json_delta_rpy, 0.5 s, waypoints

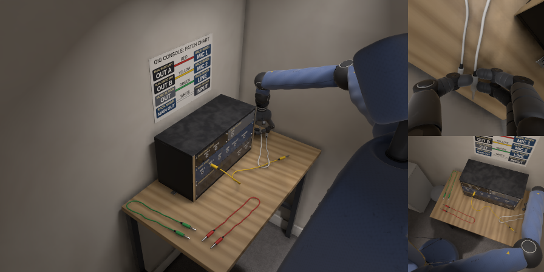R 935 -571 791, 8 -16 -98, 60 79 -8, 5, tips 0 -17 158, 15 10 160, -15 12 160. Base. Camera -124 597 1861, 66 -48 -58, -58 -81 1

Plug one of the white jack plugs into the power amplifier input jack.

{"arm": {"position": {"x": -91.8, "y": 7.1, "z": 14.3}, "rotation": {"roll": -6.4, "pitch": -11.9, "yaw": 18.7}, "grip": 0.00, "thumb": {"thumb_x": 0.0, "thumb_y": 6.6, "thumb_z": -2.7}, "index": {"index_x": 0.0, "index_y": -4.7, "index_z": -1.9}, "middle": {"middle_x": 0.0, "middle_y": -5.6, "middle_z": -2.4}}, "base": {"forward": 0.0, "left": 0.1, "turn_left": 0.1}}
